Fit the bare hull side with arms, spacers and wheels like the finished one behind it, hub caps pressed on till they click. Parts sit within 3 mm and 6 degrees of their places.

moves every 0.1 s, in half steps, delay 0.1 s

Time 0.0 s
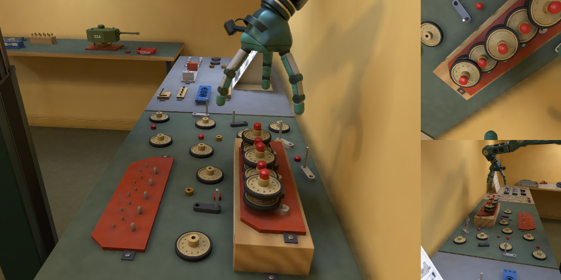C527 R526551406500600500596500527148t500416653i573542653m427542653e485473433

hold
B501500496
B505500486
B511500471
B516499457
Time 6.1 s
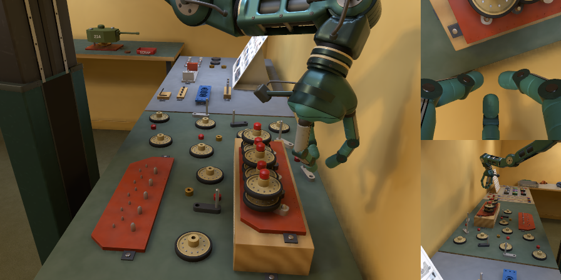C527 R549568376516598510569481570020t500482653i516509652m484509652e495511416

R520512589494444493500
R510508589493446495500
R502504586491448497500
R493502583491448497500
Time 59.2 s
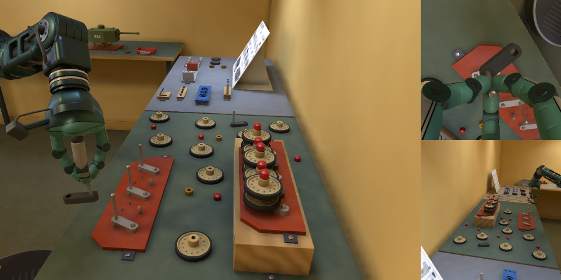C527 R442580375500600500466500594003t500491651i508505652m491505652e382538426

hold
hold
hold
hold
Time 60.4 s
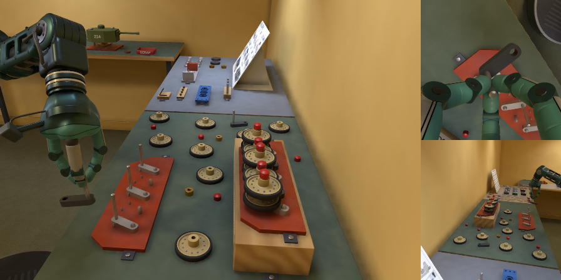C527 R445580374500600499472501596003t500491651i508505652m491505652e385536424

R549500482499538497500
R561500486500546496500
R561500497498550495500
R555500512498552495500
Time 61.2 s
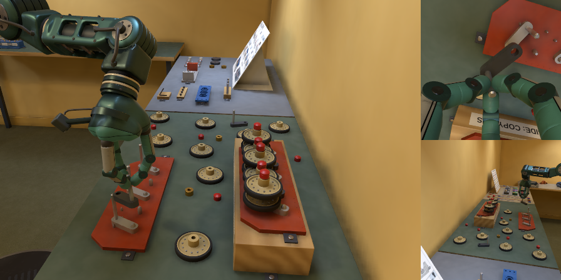C527 R466582378504600497542501591003t500491651i508505652m491505652e411513422

R506514577504552495500
R499518578505552498500
R493518576505552498500i486493491
R489520575505552498500i486493491
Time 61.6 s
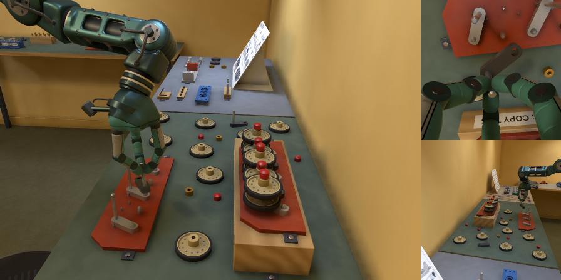C527 R467586395506600497574498568003t500491651i508505652m491505652e415510428

R485522574505552498500i486493492m513493493
R485522569504552500500i486493492m513493493
R487522563504550500500i486493491
R490520560505552498500i485493491m513493492
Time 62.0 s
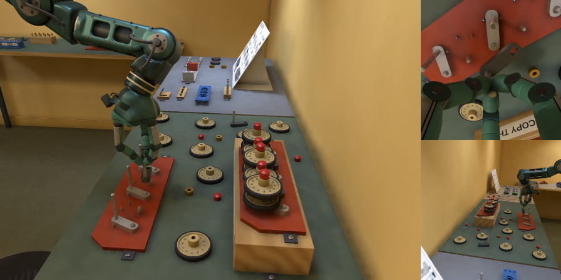C527 R464591411506600497594495534003t500491651i508505652m491505652e416511432

R489520553505552498500i485493491m513493492
R493516547505552498500i486493491m513494492
R495512541505552498500i486493491
R498510535505552498500i486493491
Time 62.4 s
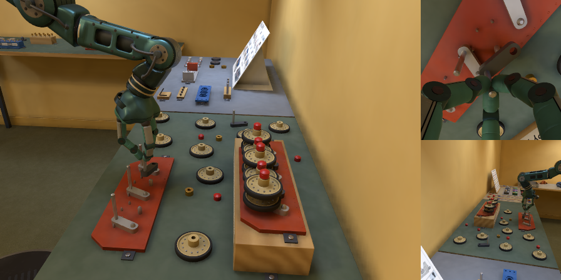C527 R462595422507600498600493495003t500491651i508505652m491505652e415513434

R498508527504552500500i486493491
R499504519504552500500i486493491
R499502515506552500500i486493491
R498502512506552500500i486493491
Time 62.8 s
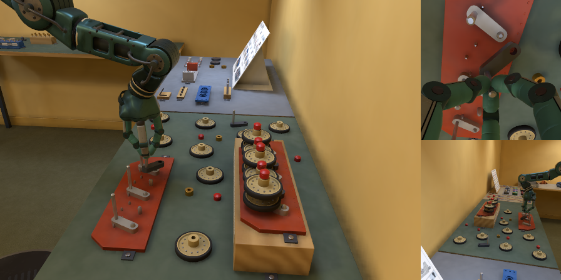C527 R462596428506600498590493456003t500491651i508505652m491505652e413516434

R495502507504552500500i486493491
R492500504504552501500i486493491
R491500501504550501500i486493491
R491500501504550501500t500509495i486493491
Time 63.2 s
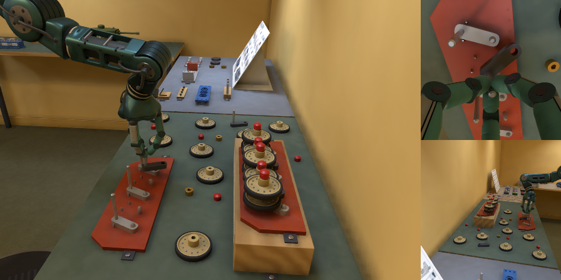C527 R461597430505600499566496425003t500491651i508505652m491505652e407522432

R488502498503552503500i486493491
R486502497501552503500i486493491
R484502496501552503500i486493491
R486502497503548503500i486493491
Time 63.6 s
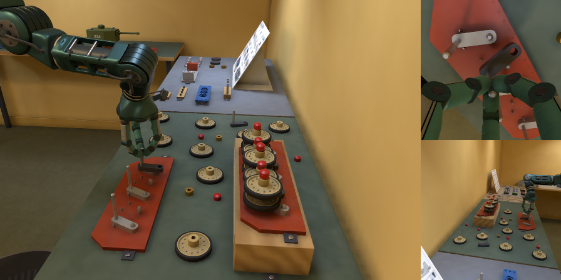C527 R458597430502600499531498405003t500491651i508505652m491505652e399529432

R488502498501536503500i486493491
R490502498499526502500i486493491
R493502497500522500500i486493492m513494493
R494502498502518501500i486493492m513494493
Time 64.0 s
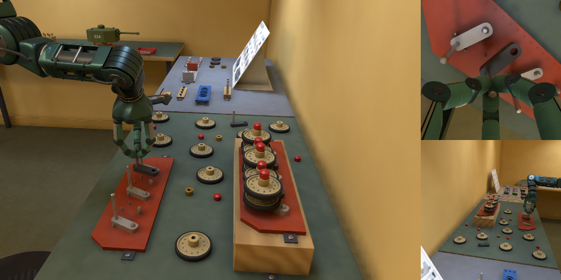C527 R456598429500600499506499400003t500491651i508505652m491505652e394533432

R496500499502510501500i486493491
Ri485493491
Ri485493491
R500498500498500499500i486493491
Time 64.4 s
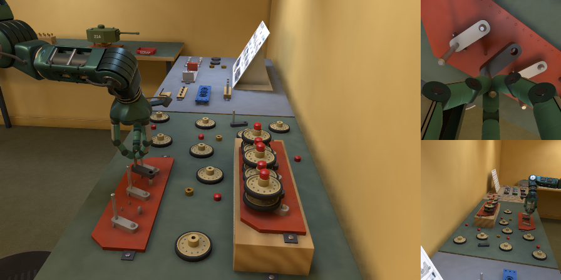C527 R455598429500600500499500400003t500491651i508505652m491505652e393534432

Ri486493491
Ri485493491
R500500500500502500500i486493491
R502500501500514500500i486493491
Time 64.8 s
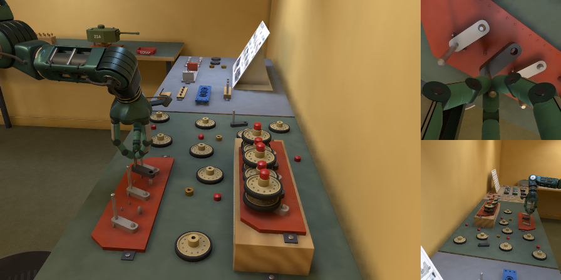C527 R455598429500600500499500400003t500491651i508505652m491505652e392534432

R502500501500526500500i486493491m513493492
R500502500500520500500i486493491m513493492
R500506500i486493491m513493492
R500510500i486494491m513494492
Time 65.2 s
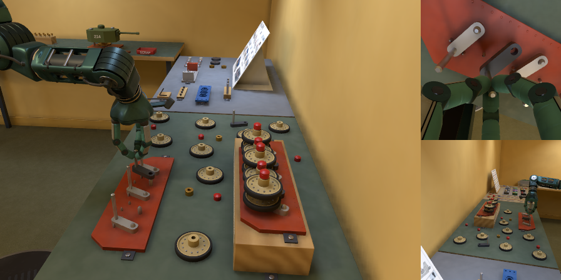C527 R455598429500600500485500401003t500491651i508505652m491505652e391535432

R500512500i486494491m513494492
R500512500i486494492
R500512500i486493492m513494493
R499512502i485493492m513494493
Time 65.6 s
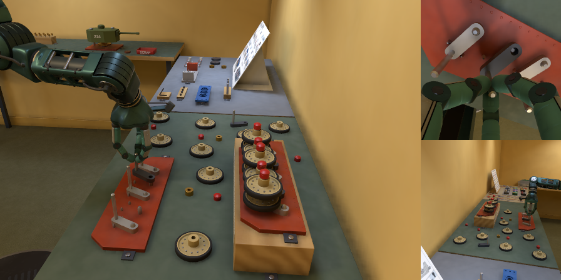C527 R455601429500600500486500401003t500491651i508505652m491505652e391535432

R497510503i485493492m513494493
R496510505i485494491m513494492
R496512505i486494491m513493492
R496512505i486494491m513493492
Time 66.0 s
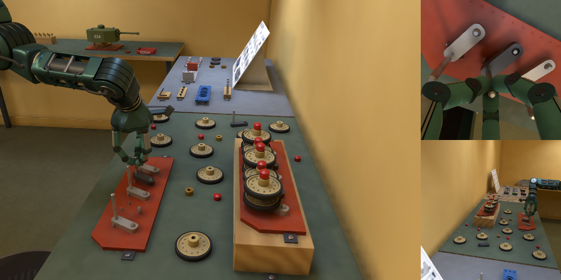C527 R455604429500600500485500401003t500491651i508505652m491505652e390535433

R497512503i486494491m513494492
Ri486494492m513494493
Ri486494492m513494492
R499502502i486494492m513493492
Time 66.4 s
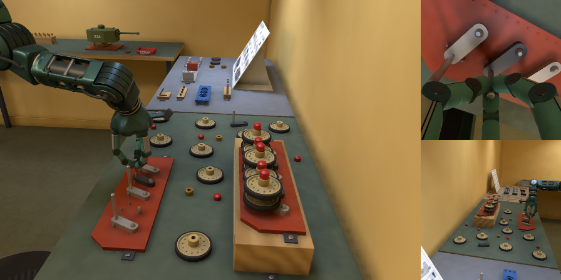C527 R454606430500600500486500401003t500491651i508505652m491505652e390535433

Ri486494492m513493492
Rt500506497i489495495m510495495
Rt500502499i496498498m503498498
Rt500499500i501500500m499500500
Rt500499500
Rt500498500i501501500m499501500
Rt500498500i502501500m498501500
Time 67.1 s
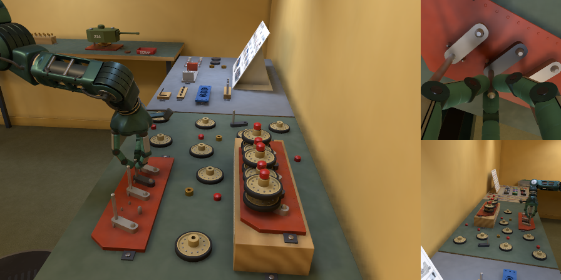C527 R454606430500600500486500401006t500489652i510506652m490506652e390535433

Rt500497500i502501500m497502500
Ri502501499
Rt500498500i502501500
Rt500498500i502501500
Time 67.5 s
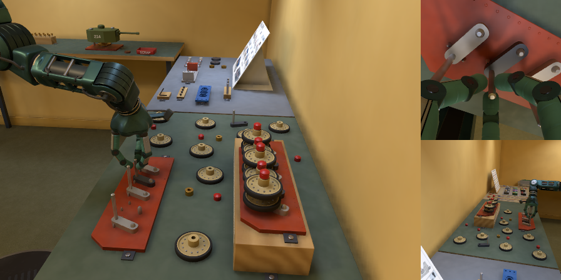C527 R454606430500600500486500401012t500486652i512507652m487508652e390535433

R501498498t500498501
R501488498
R500474500m499500500
R499452502
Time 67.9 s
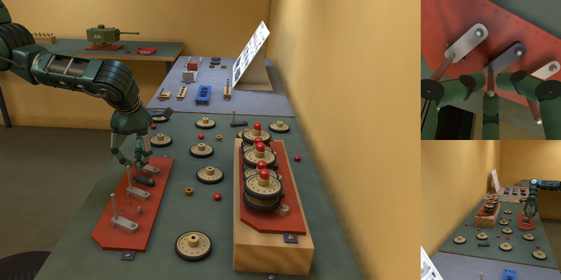C527 R454603430500600500486500401015t500484653i514508652m487508652e390536433

R500438500
R500450500
R500472500
R500488500
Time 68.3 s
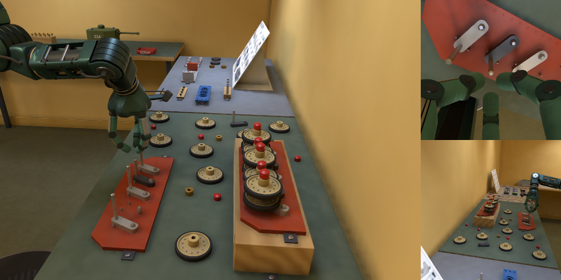C527 R454593430500600500486500401015t500484653i514508652m486508652e389536433

hold
hold
B501500500
B507500502
B519500507
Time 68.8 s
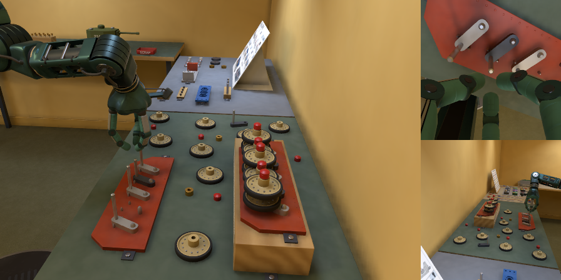C527 R455592430500600500486500401015t500484653i514508652m486508652e390536434

B533500512
B544501516
B552501519
B558501520
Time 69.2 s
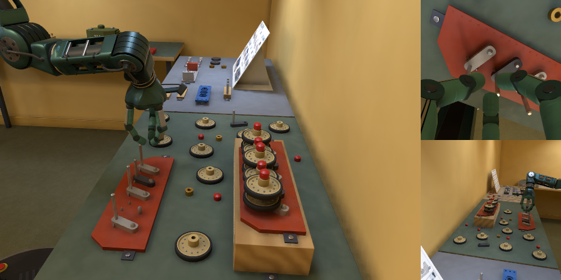C527 R469592441500600500490500401015t500484653i514508652m486508652e407536444

B561501520
R497498501 B560501521
B555501519
R498500499 B548501517
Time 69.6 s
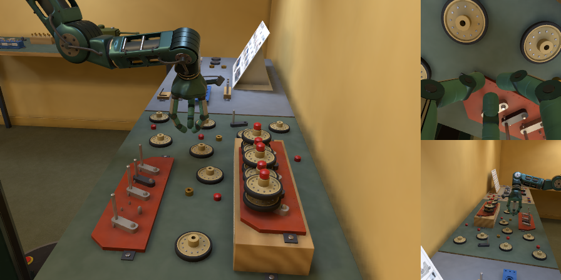C527 R493593462500600500496500400015t500484653i514508652m486508652e430536460

B538501513
B526500508
B513500503
hold
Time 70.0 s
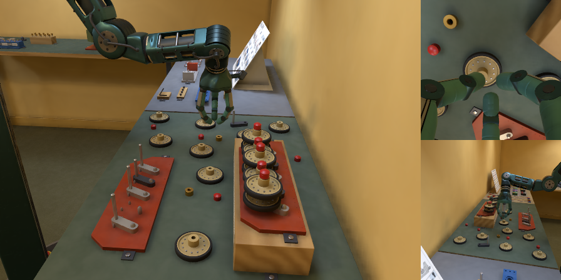C527 R506593474499600499499499400015t500484653i514508652m486508652e441536468

hold
hold
hold
hold
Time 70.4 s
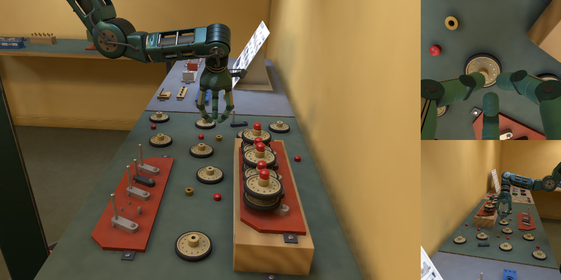C527 R505592473500600500499500400015t500484653i514508652m486508652e440536468

R508502514500506500500
R509500527500514500500t500498500i502501500m498501500
R516498555500528500500
R528498581500542500500
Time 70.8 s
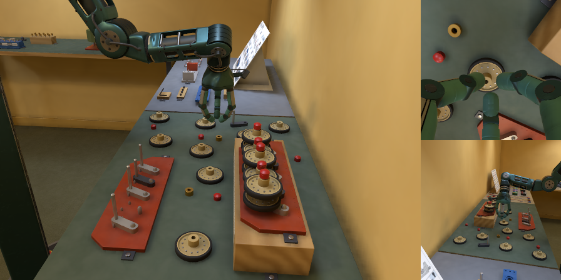C527 R507593478500600500491500400017t500483653i514508652m485509652e440536471

R535500596500548500500
R538502604501552498500
R539502606501554498500
R538504606501554498500
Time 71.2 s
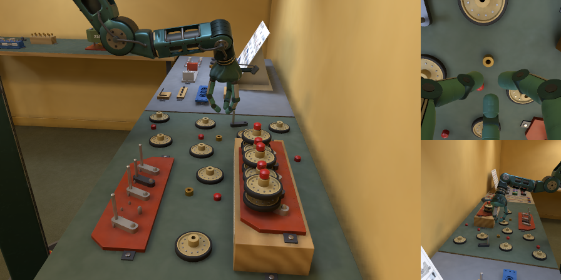C527 R515593499499600500456499410020t500482653i515509652m484509652e442536480

R536518599501550498500
R530534590501546498500
R524534567501534498500
R516528542501522498500
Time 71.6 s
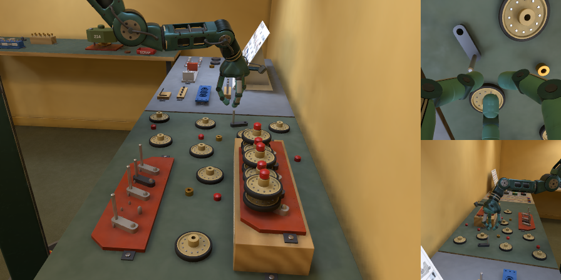C527 R522598520499600500427499432020t500482653i515509652m484509652e447530491

R508516520
hold
R499500497
R499500497500502500500
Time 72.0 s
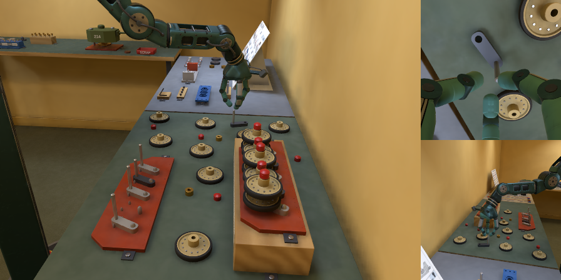C527 R524601524500600500422500437020t500482653i515509652m484509652e449529493

hold
hold
hold
hold
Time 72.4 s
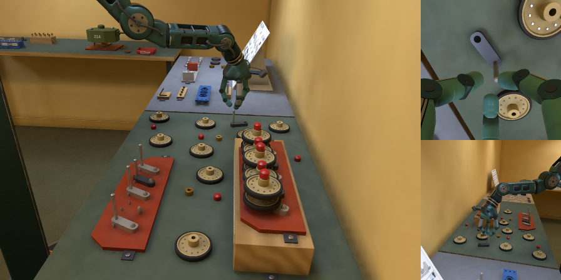C527 R524601524500600500422500438020t500482653i515509652m484509652e448529493

R498512495
R497524490
R497528490
R500528496t500503500i498499500m502499500
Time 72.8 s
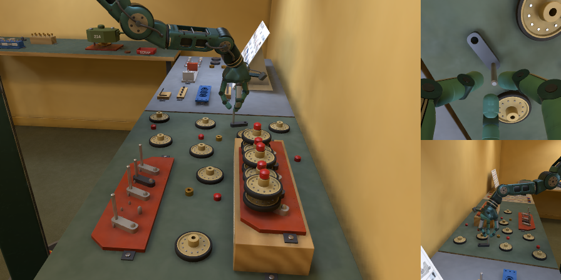C527 R523604523500600500422500438020t500482653i515509652m484509652e449529492

R499522497t500505500i496498500m504498500
R500512500t500505500m504498500
Rt500505500i496498500m504497500
Rt500505500i496498500m505497500
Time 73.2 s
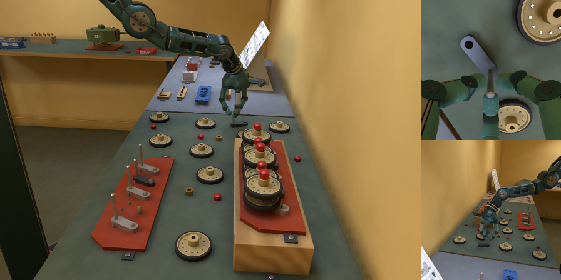C527 R523608522499600500422500438011t500487653i512507652m487507653e450528493

Rt500505500i496498500
Rt500506500i496498500m501500500
Rt500502499i499499499m503498498
R498498499t500505496i494496496m508495495
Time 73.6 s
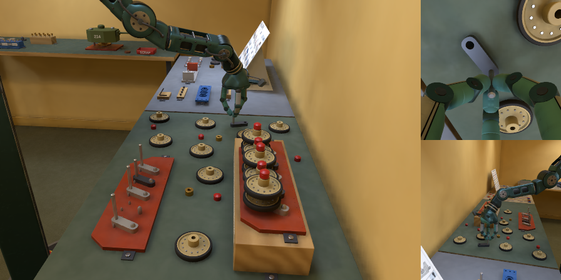C527 R523608522500600500422500438005t500491654i510506653m489506653e450528493

R499486497t500508495i490494493m513493493
R499468491
R496444471500504500500t500507496m511494494
R490424447500508500500t500508496m511494494
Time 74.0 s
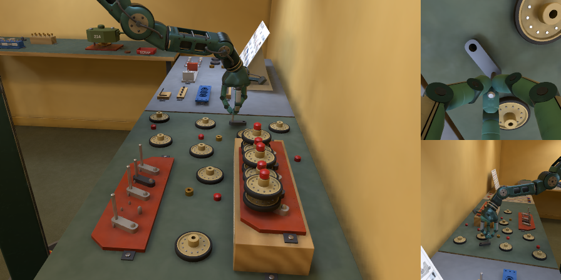C527 R523603521500600500421500438003t500492652i509505652m491505653e446531490

R484420428500510500500i489494494m513493493
R480430416500512500500t500510495i487493493m514492492
R475452406499514502500i487493492m515492491
R472472398499516502500i487493492
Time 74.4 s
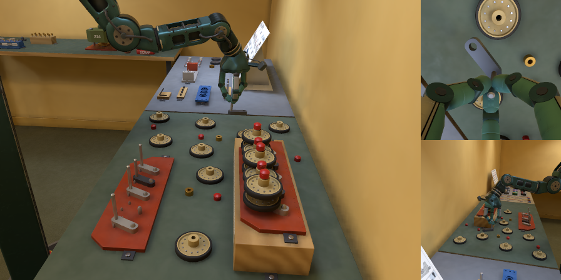C527 R519587504501600500417501445003t500492652i509505652m491505653e438537482

R466488396499516502500i487493492
R462496394498516499500i487493492
R460500395498516499500
R457500399499516502500
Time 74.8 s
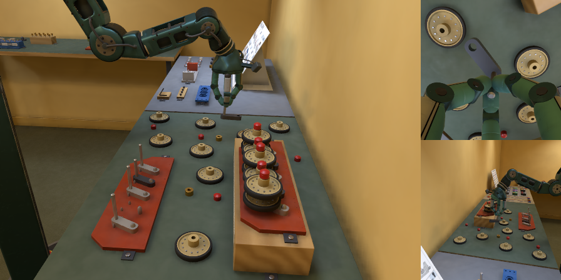C527 R511585481501600500410501456003t500492652i509505652m491505652e429542474

R454500400499516502500
R451500401500516500500
R449498402500516500500
R444498403497516501500
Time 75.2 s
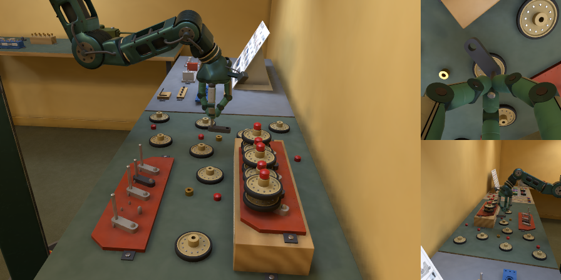C527 R501585459501600501406501467003t500492652i509505652m491505652e421545468

R441500406497516501500
R438500409499516502500
R435500410499516502500
R435500412498516499500
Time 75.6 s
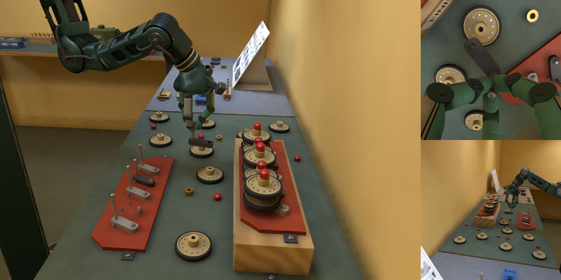C527 R487585438500600500402500479003t500492652i509505652m491505652e414546465

R432500413498518499500
R428500413499518502500
R426512417499518502500i486493492m515492492
R428524424499516502500i486494492m515492491
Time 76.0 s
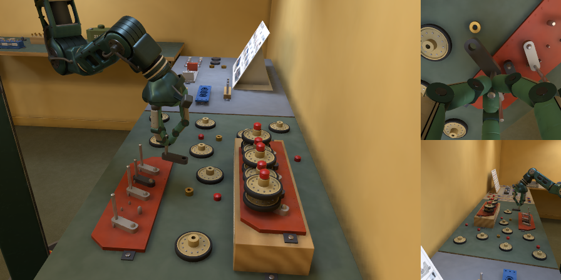C527 R472585419501600500400501492003t500492652i509505652m491505652e409547462

R431540432499516502500i486494492m515492491
R438552438498514499500i486494492m515493491
R451546454498512499500i486494492m515493491
R467530473i486494491m515493491
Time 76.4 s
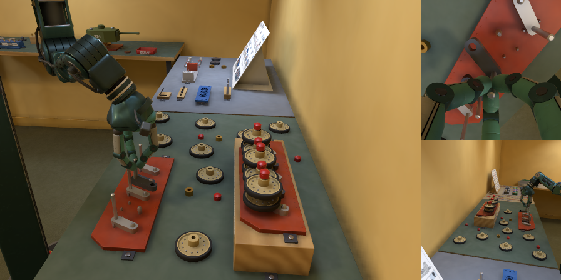C527 R457595404501600500400501504003t500492652i509505652m491505653e405547461

R483514487499504502500i486494492m515493492
Ri486494492m515493491
Ri486494492m515493491
Ri486494492m515493491
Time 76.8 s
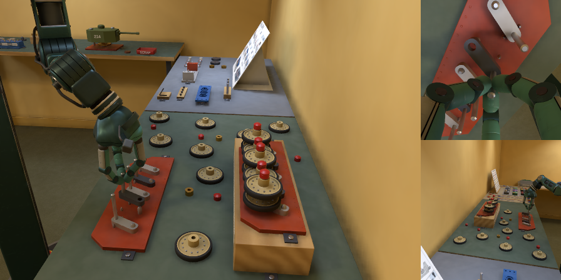C527 R454598402500600500400500507002t500492652i509505652m491505653e405547460

R500500500i486494492m515493491
R500504500498502499500i486494492m515493491
R500508500498506499500i486494492m515493491
R499510502i486494492m515493491
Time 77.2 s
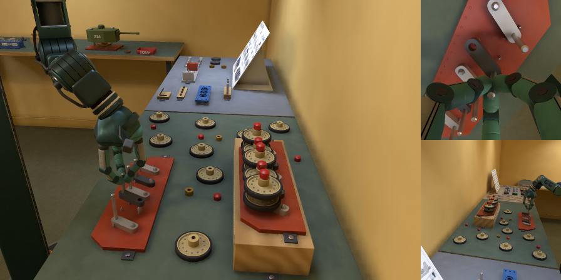C527 R454598402500600499400500508002t500492652i509505652m491505653e405547461

R499512502i486494492m515493491
R499514502i486494492m515493491
R500514500i486494492m515493491
R500512500i486494492m515493491
